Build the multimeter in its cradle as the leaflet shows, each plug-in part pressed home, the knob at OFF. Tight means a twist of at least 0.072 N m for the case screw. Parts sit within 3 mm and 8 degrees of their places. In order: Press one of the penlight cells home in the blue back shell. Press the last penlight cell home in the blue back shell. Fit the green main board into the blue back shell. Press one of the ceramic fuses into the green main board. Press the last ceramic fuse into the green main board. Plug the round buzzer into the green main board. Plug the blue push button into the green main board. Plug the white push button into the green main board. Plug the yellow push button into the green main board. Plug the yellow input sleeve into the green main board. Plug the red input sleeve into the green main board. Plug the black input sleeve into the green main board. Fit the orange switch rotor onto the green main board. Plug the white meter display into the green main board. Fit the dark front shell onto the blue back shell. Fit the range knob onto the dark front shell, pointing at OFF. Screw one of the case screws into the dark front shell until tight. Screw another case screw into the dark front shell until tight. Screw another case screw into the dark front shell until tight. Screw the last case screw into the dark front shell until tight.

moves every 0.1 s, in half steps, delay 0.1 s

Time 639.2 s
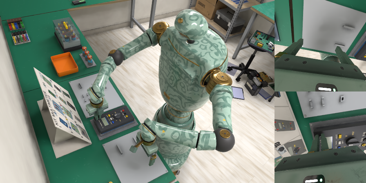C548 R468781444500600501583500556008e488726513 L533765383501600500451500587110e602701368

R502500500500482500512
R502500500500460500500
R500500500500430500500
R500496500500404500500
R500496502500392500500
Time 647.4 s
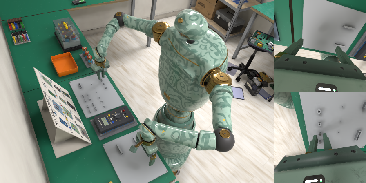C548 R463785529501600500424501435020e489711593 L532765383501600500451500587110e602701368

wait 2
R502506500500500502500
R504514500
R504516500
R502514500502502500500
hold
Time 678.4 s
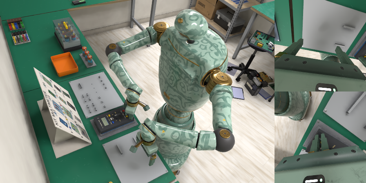C548 R514781448500600500464500407008e484714513 L533765383501600500451500587110e602701368

R496498496500598502500e501482492
R498498498500574500500
R498498500500544500500
R500498500500520500500
hold
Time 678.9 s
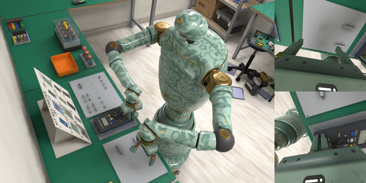C548 R514781447500600500410500456008e485710511 L532765383501600500451500587110e602701368

hold
R502498502500484500511
R502498502500464500500
R504498504500434500500
R506500505500410500500
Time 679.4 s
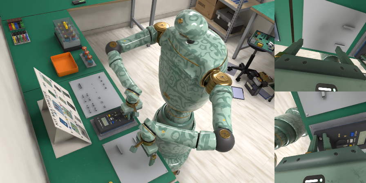C548 R514781447500600500415500448019e484710511 L533765383501600500451500587110e602701368

R504500504500400500500
R504500504500398500500
R503498506500398500500
R501500508500398500500
R499500506500398500500
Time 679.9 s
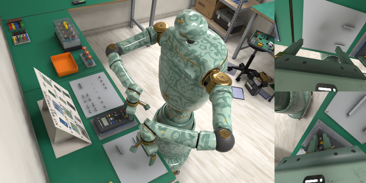C548 R515781449500600500489500401019e484716513 L533765383501600500451500587110e602701368

R499500506500400500500
R498498504500412500500
R498500504500432500481
R500500502500488502500
R504500498500544500500
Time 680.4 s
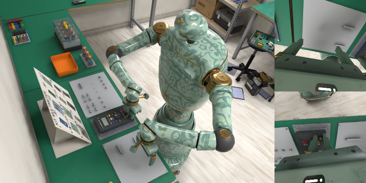C548 R514781450500600500567500425014e485721515 L533765383501600500451500587110e602701368

R504498496500582500500
R504498496500598500500e501484492
R503498494500602500500
R501498494500604500500
R498498496500604500500
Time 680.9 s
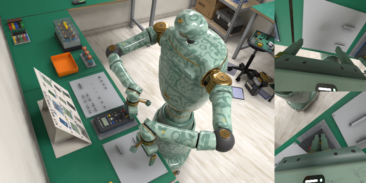C548 R515781449500600501503501400008e485717514 L532765383501600500451500587110e602701368

R498498496500604502500
R496498496500604502500
R496498496498600500500
R498498498498574500500
R498498498500540500511
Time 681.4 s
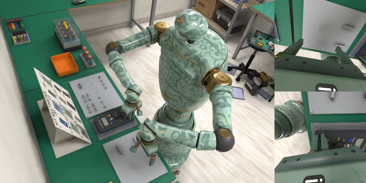C548 R514781448500600500419500441008e484711512 L533765383501600500451500587110e602701368

R500498500500490500500
R504498502500446502500
R506500505500416500500
R504500504500402500500
R501500506500398500500
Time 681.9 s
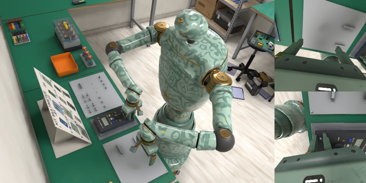C548 R514781448500600500432500427019e485712512 L533765383501600500451500587110e602701368

R503500506500396500500
R503498506500396500500
R501498506500396500500e501528510
R499500506500396500500
R497500506500402500500
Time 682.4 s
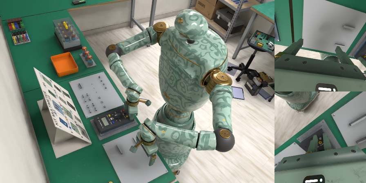C548 R515781449500600500522500403019e485718514 L533765383501600500451500587110e602701368

R498500504500426500500
R500500502500460500481
R502498500500510502500
R502498498500554502500
R502498496500584500500
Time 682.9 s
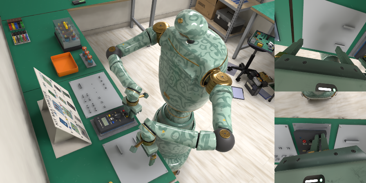C548 R514781450500600500565501424008e485721515 L533765383501600500451500587110e602701368

R502498496500598500500
R501498494500602500500
R501498494500604500500
R500498496498604502500e501482494
R498498496498604502500
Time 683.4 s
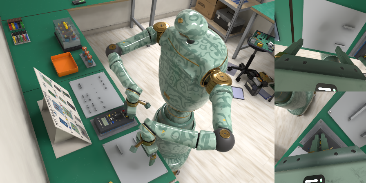C548 R514781449500600501483501401008e485715513 L533765383501600500451500587110e602701368

R498498496500604500500
R496498496500600500500
R498498498500574500500
R498498500500544500500
R500498500500520500500
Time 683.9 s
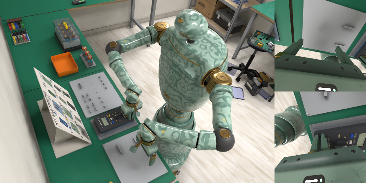C548 R514781448500600501413500451008e485710511 L532765383501600500451500587110e602701368

hold
hold
R502498500500486500511
R502498502500466500500
R504498502500442500500
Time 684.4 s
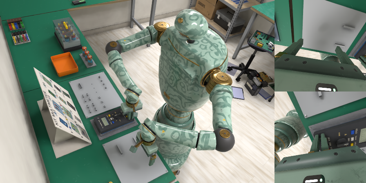C548 R514781447500600501410500455009e485710511 L532765383501600500451500587110e602701368

R504500504500420500500
R504500504500410500500
R504500504500410500500
R503498506500410500500
R501498506500408500500
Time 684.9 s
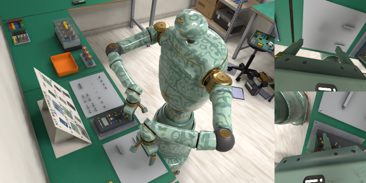C548 R514781448500600500461500408019e485714513 L533765383501600500451500587110e602701368

R501500506500408500500
R499500506500410500500
R500500504500420500500
R500500504500438500481
R500498502500478500500
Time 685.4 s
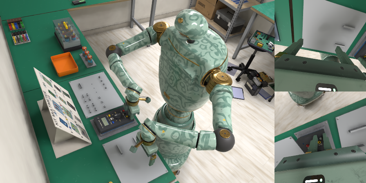C548 R514781450500600500542500409019e485719515 L533765383501600500451500587110e602701368

R500498498500520500500
R502498496500556502500e501494494
R502498496500580502500
R500498496500590500500
R500498496498592500500
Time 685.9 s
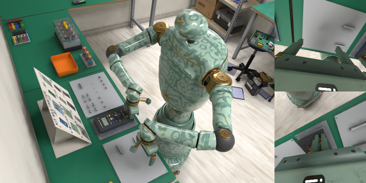C548 R515781449500600501519501402008e485719514 L532765383501600500451500587110e602701368

R500498496500592500500
R498498496500592500500
R498498496500592500500
R498498498500588500500
R498498498500580500500
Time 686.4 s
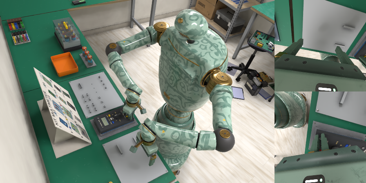C548 R514781448500600500438500422008e485713512 L533765383501600500451500587110e602701368

R498498498500566502500
R498498500500538502500
hold
hold
R502498502500486500511
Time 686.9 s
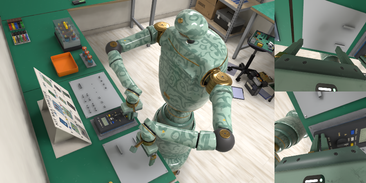C548 R514781447500600501409500459008e485709511 L533765383501600500451500587110e602701368

R502498502500468500500
R504498502500442500500
R504500504500420500500
R504500504500410500500
R504498504500410500500
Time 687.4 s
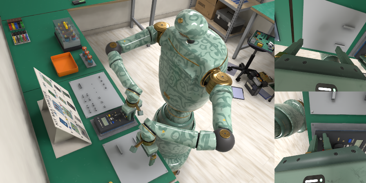C548 R514781448500600500433500426019e485712512 L533765383501600500451500587110e602701368

R503500506500408500500
R501500506500408500500
R501500506502410500500
R499498506500412500500e501526508
R500500504500420500500
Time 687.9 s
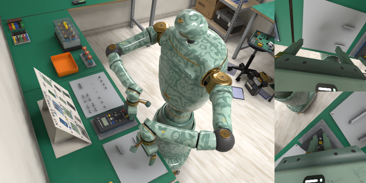C548 R514781449500600500512501401019e485717514 L532765383501600500451500587110e602701368

R498500504500438500481
R500498502500478500500
R502498500500520500500
R502500496500556500500
R502500496500580500500
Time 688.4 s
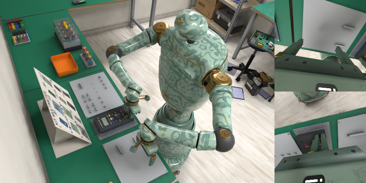C548 R514781450500600500546500411008e485720515 L533765383501600500451500587110e602701368

R502500496500590500500
R500500496500592500500
R498500496500592500500
R498500496500586502500
R498500498500566502500
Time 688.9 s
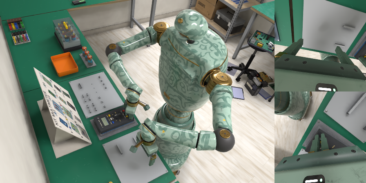C548 R514781448500600500468500405008e484715513 L533765383501600500451500587110e602701368

R500500498500544500500
R500500500500532500500
R500500500500530500500
R500500500500530500500
R500500500500532500500
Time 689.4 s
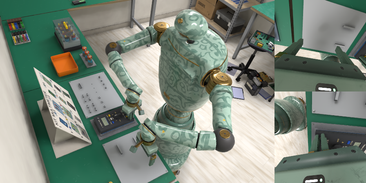C548 R514781448500600501430500428008e484711512 L533765383501600500451500587110e602701368

R498500500500544500500
R498500500500552500500
R500500500498536500500
R500500500498514500500
hold
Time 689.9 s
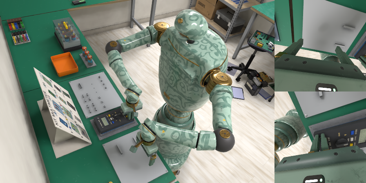C548 R514781447500600500409500458008e484709511 L533765383501600500451500587110e602701368

hold
R502500502500486500512
R502500502500466500500e502516502
R504500502500442500500
R504498502500420500500
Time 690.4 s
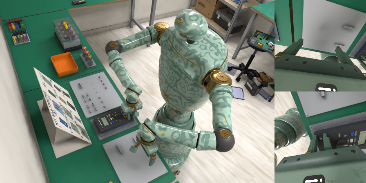C548 R514781448500600500414500448020e484710512 L533765383501600500451500587110e602701368

R504498504500410500500
R504500504500408500500
R504500504500410500500
R501500506502410500500
R501498506500408502500
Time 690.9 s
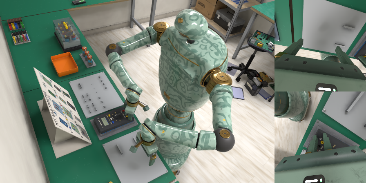C548 R515781449500600500478500402020e485716513 L533765383501600500451500587110e602701368

R501498506500410500500
R499498506500420500500
R498500504500438500481
R500500500500478500500
R500500498500520500500
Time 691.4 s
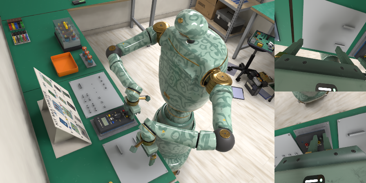C548 R514781450500600500551500414008e485720515 L533765383501600500451500587110e602701368

R502500496500556500500
R500500496500580502500
R500500496500590502500e499486494
R500500496500592500500
R500500496498592500500
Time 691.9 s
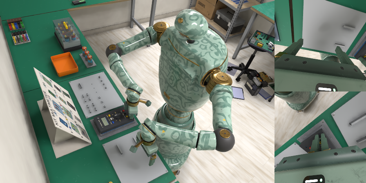C548 R515781449499600501502501400008e485717514 L533765383501600500451500587110e602701368

R498500496498592500500
R498500496500592500500
R498500498500590500500
R500500500500492500500
hold
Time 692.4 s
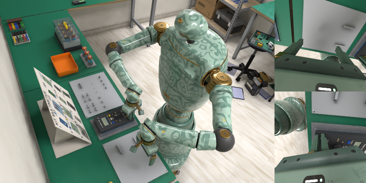C548 R514781448500600500426500433008e484711512 L533765383501600500451500587110e602701368

hold
hold
hold
R500500502500484500512
R500500504500466500500
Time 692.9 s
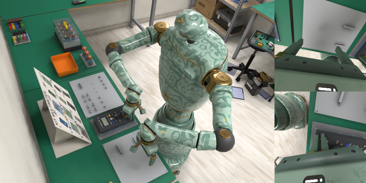C548 R514781448500600500442500419007e484713512 L533765383501600500451500587110e602701368

R502498504500442500500
R504498504500422500500
R504498504500422500500
R502500504500438500481
R500500502500480500500
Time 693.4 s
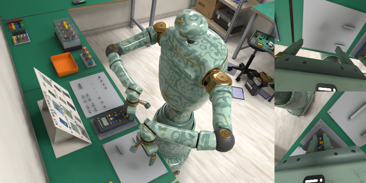C548 R514781449500600500497500400017e484716513 L533765383501600500451500587110e602701368

R500500500500524500500
R500500498500566500500
R500500496500594500500
R498500496500604500500
R496500496500602500500
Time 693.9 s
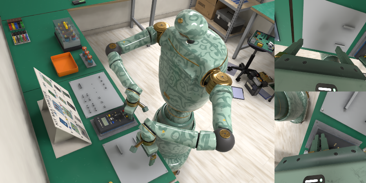C548 R514781448500600500452500412008e484714513 L533765383501600500451500587110e602701368

R496500498500592500500
R498500498500576502500
R498500500500544500500
R500500500
hold
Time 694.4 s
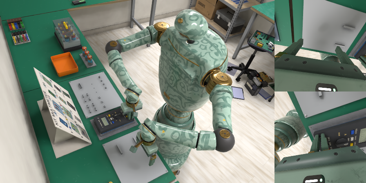C548 R514781448500600501409500458008e485709511 L533765383501600500451500587110e602701368

hold
R500500500500500502512
hold
hold
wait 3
R500482502
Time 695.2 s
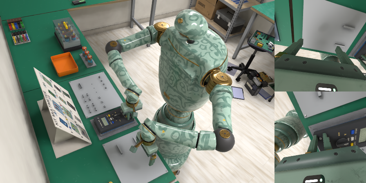C548 R513781447499600500409500458020e485709511 L533765383501600500451500587110e602701368

R497468508500496500500
R485462529500484500500
R470464551500472498500e471490559
R456476574500460498500
R446490587500450500500
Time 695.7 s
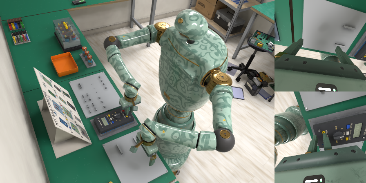C548 R510774453500600500414500448020e481705518 L533765382501600500451500587110e602701368

R446496591500448500500
R446500591500448500500
R446500591502448500500
R444502592502448500500
R444500590502448500500
